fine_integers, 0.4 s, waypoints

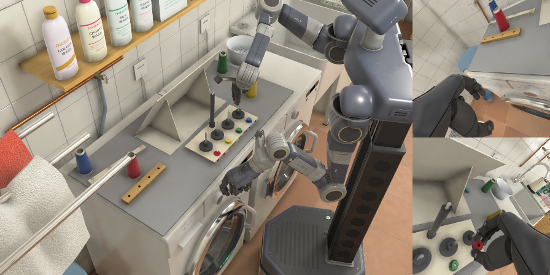R 442 -118 178, 0 0 -100, 23 -97 0, 12, tips 15 32 124, 24 59 125, 6 59 125, -10 42 56, -22 42 51. L 390 284 111, 0 0 -100, -94 -34 0, 51, tips 15 -14 124, 24 -80 125, 7 -80 125, -10 -40 66, -21 -39 60. Base. Camera 339 1181 1229, 12 -71 -70, -98 -17 0
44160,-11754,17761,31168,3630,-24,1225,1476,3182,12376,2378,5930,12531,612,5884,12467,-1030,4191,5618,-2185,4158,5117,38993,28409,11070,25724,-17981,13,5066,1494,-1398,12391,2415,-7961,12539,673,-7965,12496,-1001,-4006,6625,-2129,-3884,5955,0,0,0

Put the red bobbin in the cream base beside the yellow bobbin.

47739,1399,9579,31295,2596,33,0,1609,4200,12103,2306,5274,12327,588,5445,12262,-1051,4212,5601,-2143,4158,5105,38985,28430,11052,25718,-17982,11,5025,1500,-1400,12392,2413,-7969,12536,671,-7971,12492,-1013,-3996,6561,-2068,-3893,5977,9,17,5
